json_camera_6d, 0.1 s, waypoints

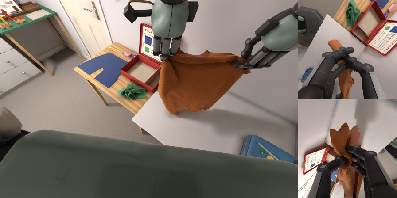R 317 -128 347, 1 29 96, -5 96 -28, 4, tips 0 -7 142, 23 4 143, 0 15 147, -23 7 144. L 46 -152 330, 2 28 96, 5 -96 27, 0, tips 0 -2 140, 23 6 141, 0 -15 149, -23 6 142. Base. Camera 654, 0 -51 -86
{"right": {"position": [0.317, -0.128, 0.347], "rotation": [0.999, 0.041, -0.027, -0.047, 0.958, -0.284], "gripper": 0.004, "thumb": [0.000, -0.007, 0.142], "index": [0.023, 0.004, 0.143], "middle": [0.000, 0.015, 0.147], "ring": [-0.023, 0.007, 0.144]}, "left": {"position": [0.046, -0.152, 0.330], "rotation": [-0.999, -0.044, 0.033, 0.051, -0.960, 0.274], "gripper": 0.000, "thumb": [0.000, -0.002, 0.140], "index": [0.023, 0.006, 0.141], "middle": [0.000, -0.015, 0.149], "ring": [-0.023, 0.006, 0.142]}, "base": [0.000, 0.000, 0.000]}

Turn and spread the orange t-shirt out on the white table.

{"right": {"position": [0.316, -0.130, 0.340], "rotation": [0.999, 0.044, -0.029, -0.050, 0.958, -0.283], "gripper": 0.000, "thumb": [0.000, 0.008, 0.134], "index": [0.023, 0.001, 0.142], "middle": [0.000, 0.000, 0.141], "ring": [-0.023, 0.001, 0.142]}, "left": {"position": [0.046, -0.157, 0.325], "rotation": [-0.998, -0.048, 0.034, 0.055, -0.961, 0.272], "gripper": 0.000, "thumb": [0.000, -0.013, 0.133], "index": [0.023, 0.006, 0.141], "middle": [0.000, 0.007, 0.140], "ring": [-0.023, 0.006, 0.142]}, "base": [0.000, 0.000, 0.000]}
